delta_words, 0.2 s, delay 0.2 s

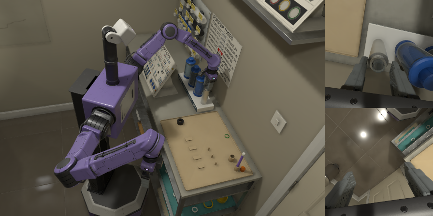R 17 966 570, 0 100 0, 28 0 96, 94. L 383 1171 1363, -1 100 0, -32 0 95, 44. Base. Camera 1366, 5 72 70, 100 -7 0

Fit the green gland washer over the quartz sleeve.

R right 0 L right 2 up 17 tipaway 0 B500500500
